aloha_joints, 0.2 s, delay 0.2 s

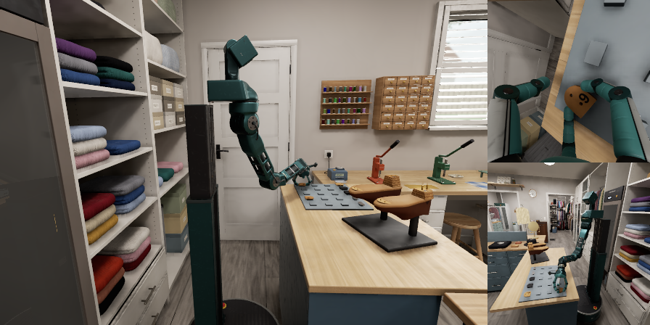R joints -44 23 82 44 -43 136, 444 477 956, 16 53 -83, -24 -80 -56, 58, tips 0 -43 152, 27 16 152, -33 19 154. Torso joints 737. Base. Camera 114 -1125 1433, -4 98 -21, 100 3 -2
[-0.765, 0.409, 1.430, 0.769, -0.749, 2.366, 0.39, 0.000, -0.043, 0.152, 0.027, 0.016, 0.152, -0.033, 0.019, 0.154, 0.737, 0.000, 0.000, 0.000]

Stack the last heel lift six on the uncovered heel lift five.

[-0.661, 0.384, 1.646, 0.708, -0.924, 2.486, 0.29, 0.000, -0.043, 0.152, 0.016, 0.009, 0.148, -0.024, 0.014, 0.152, 0.737, 0.000, 0.000, 0.000]
